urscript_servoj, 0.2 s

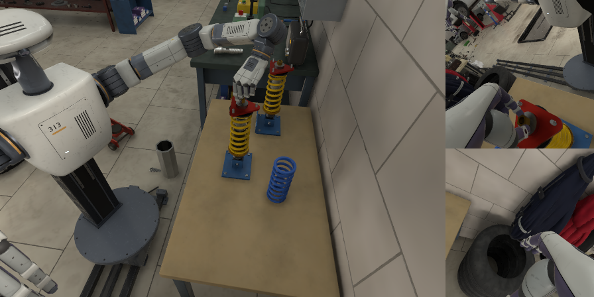R joints 129 51 -84 84 -89 97 -146, 547 -302 494, 0 0 -100, 100 0 0, 96, tips 15 -12 123, 21 106 124, 4 106 125, -13 107 122, -28 104 102. L joints 119 52 -102 59 138 -107 -82, 540 369 355, 0 0 -100, 18 98 0, 5, tips 15 -33 124, 16 -61 125, 7 -45 63, -10 -43 56, -22 -42 51. Torso joints 543. Base. Camera 838 -258 840, -35 59 -73, 86 52 0
servoj([2.2541, 0.8883, -1.4726, 1.4721, -1.5590, 1.7002, -2.5564]) # right
rq_move(0) # right
set_thumb([0.015, -0.012, 0.123]) # right
set_index([0.021, 0.106, 0.124]) # right
set_middle([0.004, 0.106, 0.125]) # right
set_ring([-0.013, 0.107, 0.122]) # right
set_little([-0.028, 0.104, 0.102]) # right
servoj([2.0713, 0.9087, -1.7824, 1.0212, 2.4115, -1.8640, -1.4321]) # left
rq_move(241) # left
set_thumb([0.015, -0.033, 0.124]) # left
set_index([0.016, -0.061, 0.125]) # left
set_middle([0.007, -0.045, 0.063]) # left
set_ring([-0.010, -0.043, 0.056]) # left
set_little([-0.022, -0.042, 0.051]) # left
set_torso([0.543])
set_base([0.000, 0.000, 0.0000])

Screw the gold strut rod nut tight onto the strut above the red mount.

servoj([2.2556, 0.8889, -1.4720, 1.4716, -1.5583, 1.7015, -2.5570]) # right
servoj([2.0895, 0.9103, -1.8089, 1.0279, 2.4255, -1.8536, -1.4274]) # left
rq_move(255) # left
set_thumb([0.016, -0.033, 0.124]) # left
set_index([0.016, -0.061, 0.126]) # left
set_ring([-0.010, -0.043, 0.055]) # left
set_little([-0.021, -0.042, 0.051]) # left
set_base([0.000, 0.000, 0.0002])
